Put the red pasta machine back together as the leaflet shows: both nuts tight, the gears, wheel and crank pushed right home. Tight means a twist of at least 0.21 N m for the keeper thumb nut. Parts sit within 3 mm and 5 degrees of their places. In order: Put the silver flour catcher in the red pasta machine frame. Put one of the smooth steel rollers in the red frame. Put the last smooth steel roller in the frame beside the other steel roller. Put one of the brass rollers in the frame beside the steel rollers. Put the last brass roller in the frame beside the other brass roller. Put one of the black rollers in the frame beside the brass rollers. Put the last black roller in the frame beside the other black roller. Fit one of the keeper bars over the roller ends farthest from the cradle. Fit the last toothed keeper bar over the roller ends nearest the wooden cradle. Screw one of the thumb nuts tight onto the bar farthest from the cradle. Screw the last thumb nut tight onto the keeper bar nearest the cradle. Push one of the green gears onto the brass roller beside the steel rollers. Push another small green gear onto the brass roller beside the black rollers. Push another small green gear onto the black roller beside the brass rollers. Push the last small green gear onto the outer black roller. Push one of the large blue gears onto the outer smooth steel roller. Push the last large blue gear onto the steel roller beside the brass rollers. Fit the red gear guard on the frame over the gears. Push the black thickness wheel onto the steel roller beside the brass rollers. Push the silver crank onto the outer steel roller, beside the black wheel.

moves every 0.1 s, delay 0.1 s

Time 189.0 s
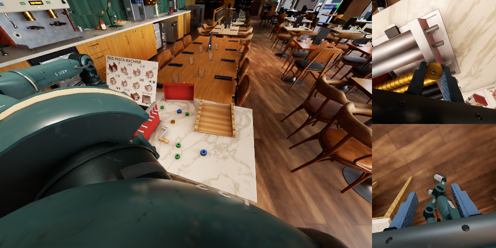C545 R615579191500600500477500403059e581531123 L401599376500600501451499587027e394537301 E548546

L500500500501559500500
L500500500501559500500e499501500
L500500500501558500500
L500500500501558500500e499501499
L500500500501558500500
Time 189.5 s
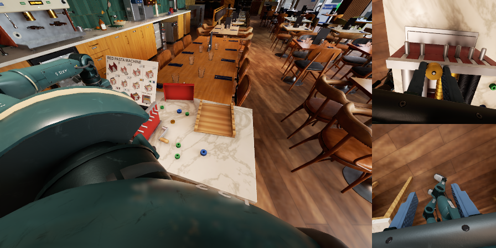C545 R615579191500600500477500403059e581531123 L401599376500600500555500584027e394537302 E548546

L500500500502556500500e499501499
L500500500502547500500
L500500500501535500500e499502499
L500500500500520500500
hold
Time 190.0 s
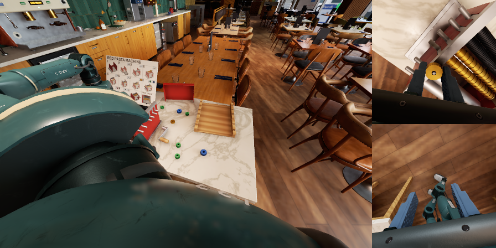C545 R615579191500600500477500403059e581531123 L402599376500600501599500515027e394537302 E548546

hold
hold
L500500500500487500510
L500500500500472500500
L500500500499458500500e499501500
